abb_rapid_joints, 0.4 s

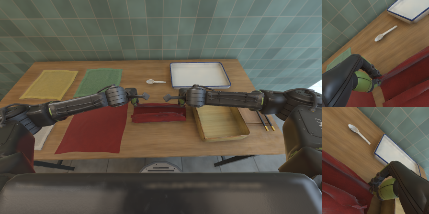R joints 69 40 -94 117 29 -78 86, 458 -112 51, 1 -1 -100, 100 1 1, 0, tips 15 38 125, 24 48 125, 7 50 126, -10 43 56, -22 42 51. L joints 57 45 -79 119 28 -77 77, 458 137 54, 0 -4 -100, -100 0 0, 0, tips 15 -40 125, 24 -50 125, 6 -50 125, -10 -43 56, -22 -42 51. Torso joints 449. Base. Head 0 57. Camera 93 0 584, 54 0 -84, 0 -100 0
T_ROB_R: MoveAbsJ [68.7,39.9,-93.7,117.3,29.3,-77.6,85.7], vmax, fine, tool0;
T_ROB_R: g_MoveTo 0.0;
T_ROB_R: Set_thumb [14.7,37.8,124.9];
T_ROB_R: Set_index [24.3,48.3,125.1];
T_ROB_R: Set_middle [7.2,49.7,125.7];
T_ROB_R: Set_ring [-9.9,42.7,55.7];
T_ROB_R: Set_little [-21.8,41.7,51.1];
T_ROB_L: MoveAbsJ [56.8,45.4,-79.0,119.0,28.1,-76.8,76.8], vmax, fine, tool0;
T_ROB_L: g_MoveTo 0.0;
T_ROB_L: Set_thumb [14.5,-39.8,124.7];
T_ROB_L: Set_index [24.0,-50.0,125.5];
T_ROB_L: Set_middle [6.4,-50.2,125.3];
T_ROB_L: Set_ring [-10.0,-43.2,55.8];
T_ROB_L: Set_little [-21.8,-41.7,50.9];
Set_torso [448.8];
Set_base [0.0,0.0,0.0];
Set_head [-0.1,57.2];

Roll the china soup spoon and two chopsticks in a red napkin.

T_ROB_R: MoveAbsJ [69.3,40.3,-94.2,120.4,29.2,-80.0,86.8], vmax, fine, tool0;
T_ROB_R: Set_thumb [16.6,57.4,117.0];
T_ROB_R: Set_index [21.1,40.4,121.7];
T_ROB_R: Set_middle [5.5,40.9,121.3];
T_ROB_R: Set_ring [-9.7,43.0,55.8];
T_ROB_R: Set_little [-21.4,41.4,51.3];
T_ROB_L: MoveAbsJ [56.6,46.6,-78.7,122.5,28.2,-79.0,77.9], vmax, fine, tool0;
T_ROB_L: Set_thumb [16.8,-59.1,117.1];
T_ROB_L: Set_index [20.9,-40.1,121.3];
T_ROB_L: Set_middle [5.6,-42.7,121.4];
T_ROB_L: Set_ring [-10.2,-42.8,55.7];
T_ROB_L: Set_little [-21.3,-41.1,51.4];
Set_torso [450.1];
Set_base [0.0,-0.1,0.0];
